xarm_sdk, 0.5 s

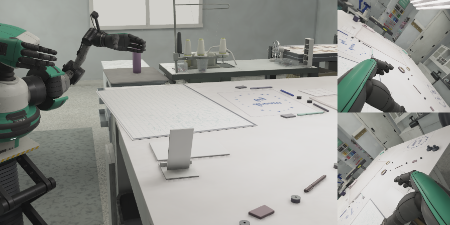R 467 -137 1282, 18 95 -26, 98 -21 -6, 96, tips 15 -12 123, 21 106 124, 4 106 125, -13 107 122, -28 104 102. L 405 355 1246, 83 -51 -23, -53 -84 -8, 96, tips 15 12 123, 21 -106 124, 4 -106 125, -13 -107 122, -28 -104 102. Camera 1470 -989 1446, -53 81 -27, 84 55 -1
right.set_servo_cartesian([466.7, -136.6, 1282.2, -167.0, -74.4, 65.6])
right.set_gripper_position(850)
right.move_thumb(14.9, -12.0, 123.1)
right.move_index(21.1, 105.6, 124.2)
right.move_middle(3.9, 106.3, 125.3)
right.move_ring(-12.6, 106.7, 121.6)
right.move_little(-28.1, 104.4, 102.2)
left.set_servo_cartesian([404.8, 355.0, 1246.4, -160.4, -76.1, -51.5])
left.set_gripper_position(850)
left.move_thumb(15.1, 12.0, 123.1)
left.move_index(21.1, -105.6, 124.2)
left.move_middle(4.0, -106.2, 125.3)
left.move_ring(-12.5, -106.9, 121.5)
left.move_little(-28.1, -104.4, 102.2)

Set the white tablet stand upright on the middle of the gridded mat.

right.set_servo_cartesian([467.0, -136.7, 1281.9, -167.0, -74.4, 65.6])
left.set_servo_cartesian([505.7, 295.0, 1208.3, -157.8, -83.2, -65.3])
